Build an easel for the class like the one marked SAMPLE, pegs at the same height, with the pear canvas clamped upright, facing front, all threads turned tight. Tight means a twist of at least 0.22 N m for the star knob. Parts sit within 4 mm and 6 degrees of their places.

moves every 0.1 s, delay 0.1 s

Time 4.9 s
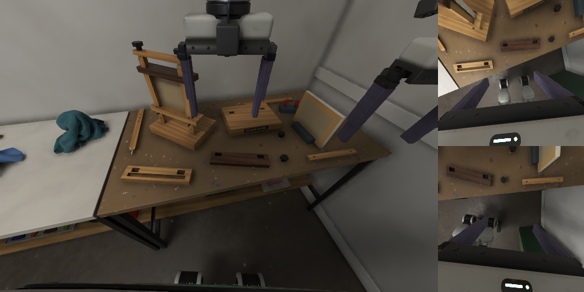C546 R581550308500600500600500498128e614481241 L500545324500600500600500498128e432490293 E501547

hold
R499494500504500500500
R497485499509500499500 L500500500500500500460
R491480499515499498500 L495502501500500500460
R483479500519499498500 L488507503499501500460
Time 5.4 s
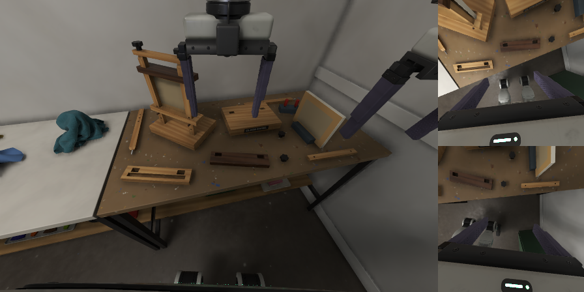C546 R580546308501600509600499498128e615481237 L500545324500600500600500498128e432490293 E501547

R472479498521499499500 L476513504498502500500
R463480496523500500500 L463518503498503501460
R456479490522500500500 L452521502498502501460e458511497
R454477482519500500500 L446523502497502501500e454513494
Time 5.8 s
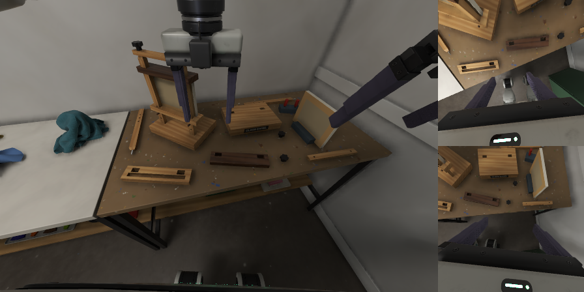C546 R567537307503591542600498498128e617481225 L487551325499600498600500495088e423494294 E501547

R457476477516500501500 L443523502497503501500e454516491
R462476474512500502500 L443522502497503501500e456517488
R468478477508499501500 L450518502498502501500e463515488
R474481482505499501500 L460515502498502501500e472511489
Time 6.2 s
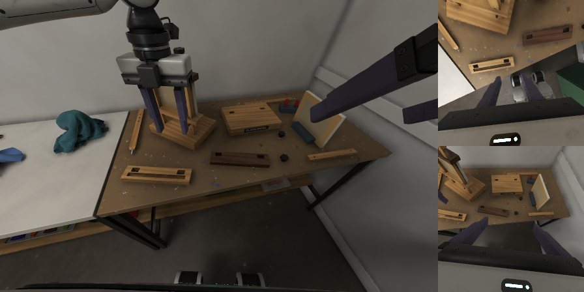C546 R549527297502579561600499497128e610475214 L463561326499600494600500491056e403500290 E501547

R484488489503500501500e494495496 L475510501
R494495496 L490504500
hold
hold
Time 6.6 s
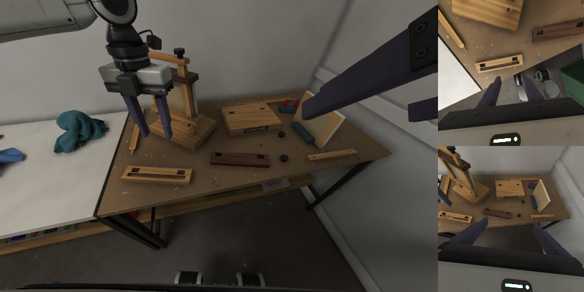C546 R543523293502576565600500497128e606473210 L454565326498600492599501489056e395504287 E501547

hold
R500497500 L500497501
R500491500e501492500 L500491501e500491500
R500483500e500483500 L501483500e500483500
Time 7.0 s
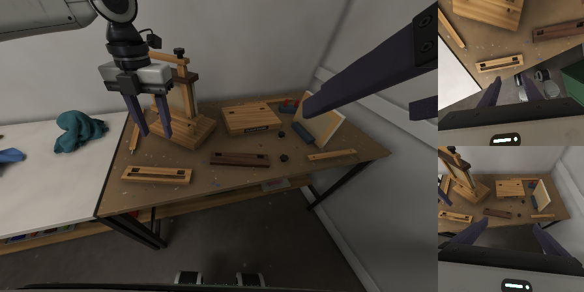C546 R543522293502577564600500497128e607473210 L454564326498600492599501489056e395504287 E501547

R500477500e500479500 L500476499e500478500
R500475500e500479500 L500475499e500478499
R500477500e500479500 L500477500e500479500
R500480500e500479500 L500479501e500480500
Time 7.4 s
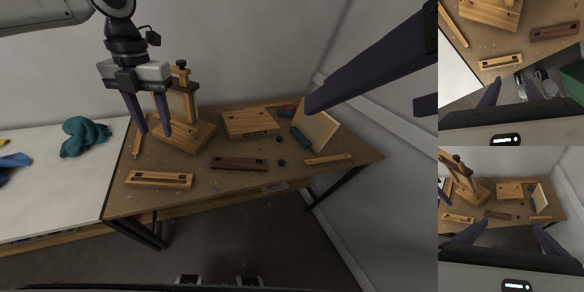C546 R543521293502576564600500497128e607474210 L454563326498600492599501489056e395504287 E501547

R500481500e500480500 L500481501e500480500
R500481500e500480500 L500482500e500480500
R500485500e500480500 L500485500e499482500
R500493500e501487500 L500493500e499489500
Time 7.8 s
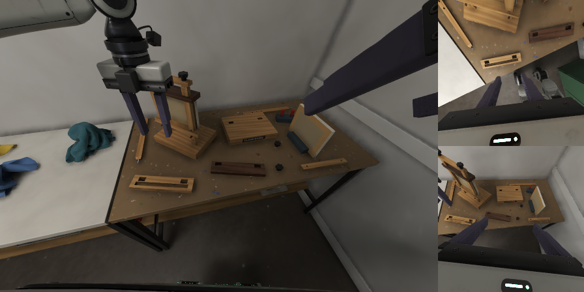C546 R543521293502577564600500497128e607474210 L454563326498600492599501489056e395504287 E501547

hold
hold
hold
hold
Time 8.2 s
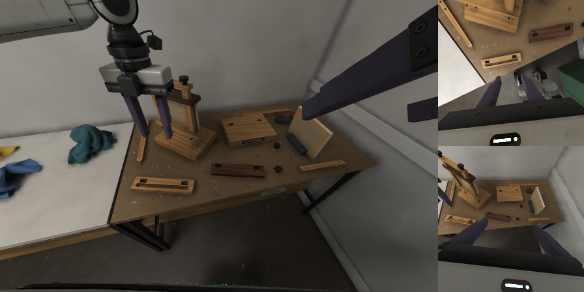C546 R543523293502577564600500497128e607473211 L454565326498600492599501489056e395504287 E501547

hold
B500500495
B500500485
B500500472
B500500461
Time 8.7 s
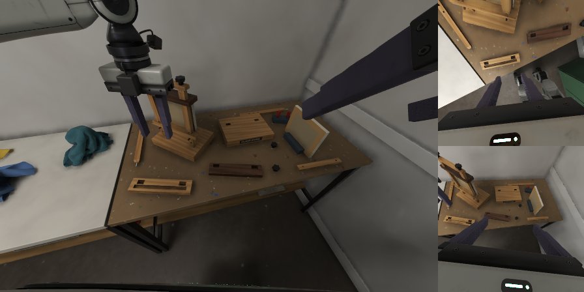C546 R543522293502576564600500497128e607473212 L454565326498600492599501489056e394504286 E501547

L501500500 B500500451
L501500500 B500500442
R501500499 B500500434
L501499500 B500500429
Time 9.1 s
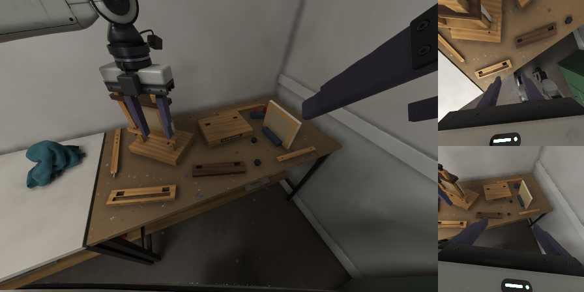C546 R543522293502576564600500497128e607473213 L454565326498600492599501489056e393504285 E501547

B500500425
B500500423
B500500423
B500500425
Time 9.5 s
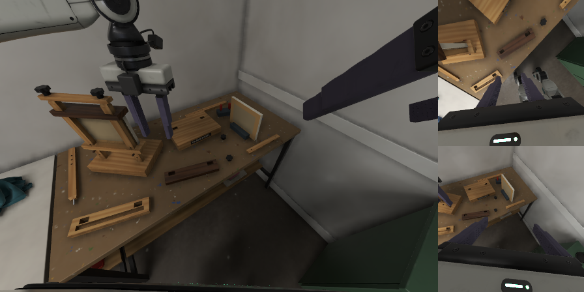C546 R544522293502576564600500497128e607473214 L454564326498600492599501489056e393503284 E501547

B500500429
B500500434
B500500442
B500500451
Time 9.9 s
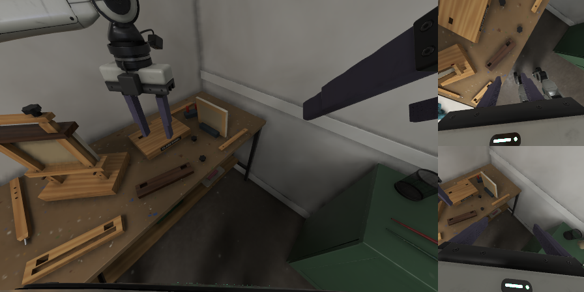C546 R544522293502576564600500498128e607473213 L454564326498600492599501489056e394503285 E501547

B500500460
R499500501 B500500471
L499500500 B500500483
L498501500 B501500494
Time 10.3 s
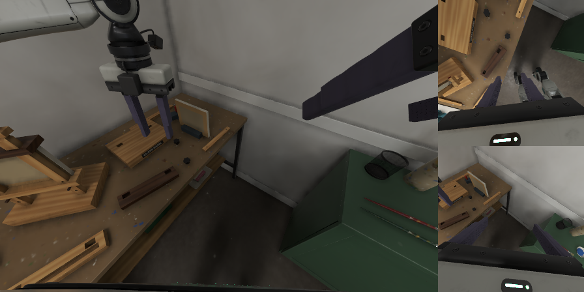C546 R543523293502576564600500497128e607473211 L454564326498600492599501489056e395503287 E501547

B506500497
B515500494
B526500489
B535499485
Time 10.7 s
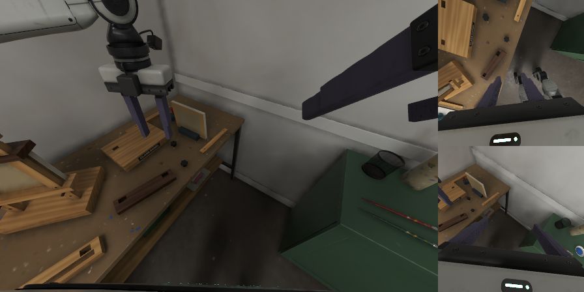C546 R543522293502576565600500497128e607473210 L454564326498600493599501489056e395504286 E501547

B543499482
R500500501 B550499478
L501500500 B556499475
L501500501 B561499474
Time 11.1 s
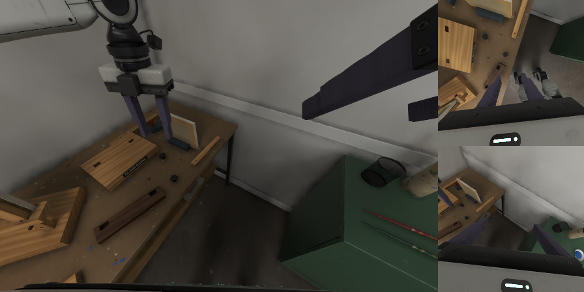C546 R543522293502576565600500497128e607473209 L454564326498600492599501489056e394504283 E501547

B565499472
B567498471
B568498471
B567498471
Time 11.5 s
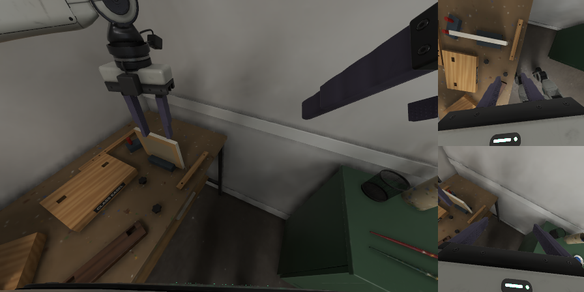C546 R543522293502576564600500497128e607473208 L454564326498600492599501489056e394504282 E501547

B565498471
B562498473
R501500499 B557499475
B551499478
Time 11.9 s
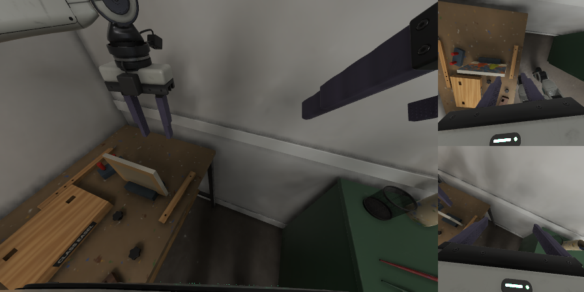C547 R543522293502577564600500497128e607473208 L454564326498600492599501489056e394504283 E501547

B544499481
B537499484
L499500499 B528500488
B518500492
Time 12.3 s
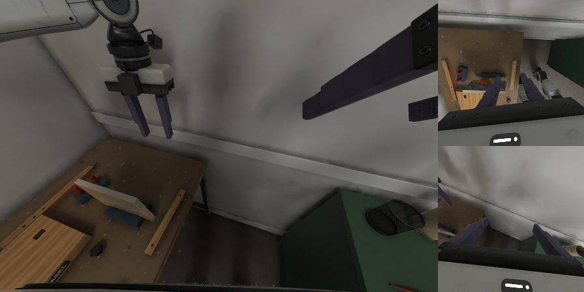C547 R544523293502577564600500497128e607473209 L454564326498600492599501489056e395503285 E501547

B508500496
R499499498
hold
hold
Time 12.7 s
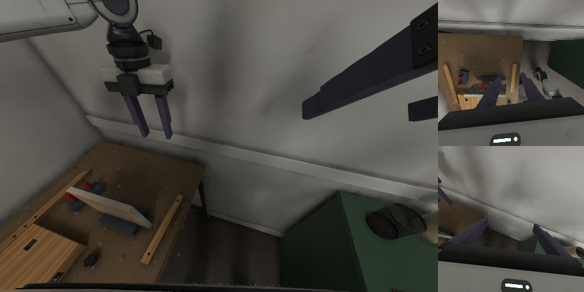C546 R543522293502576564600500497128e607473211 L454564326498600492599501489056e395504287 E501547

hold
hold
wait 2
E512500
E537498
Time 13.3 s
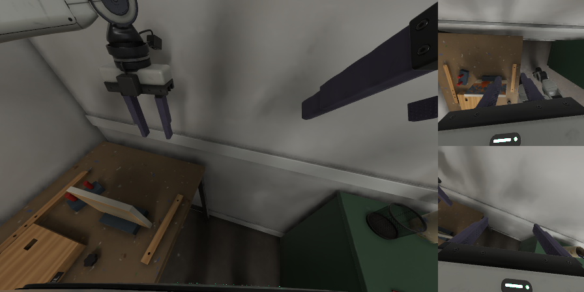C546 R543522293502576564600500497128e607473211 L454564326498600492599501489056e395504287 E501547

E571497
E601496
E618495
E619495
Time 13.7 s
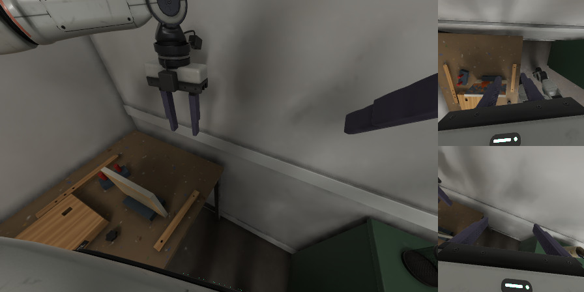C546 R557523279517576562596500473128e598473184 L478565334496600493594501466056e412504310 E516546

E602495
E571497
hold
hold
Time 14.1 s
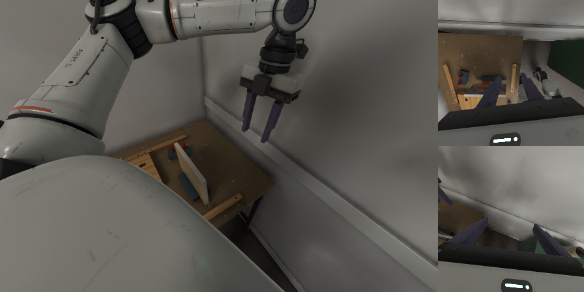C545 R572523247543576548574500433128e567473144 L526565331493600495569501427056e456504339 E542545

hold
hold
hold
hold
L498501502
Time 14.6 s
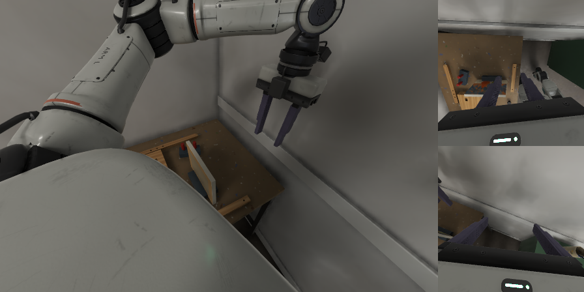C545 R573523243546576545571500429128e562473140 L531565329493600496565501424056e462504341 E545545

L489506510
L478511519499501501500
L468517529499502501500
L460521536499502501500
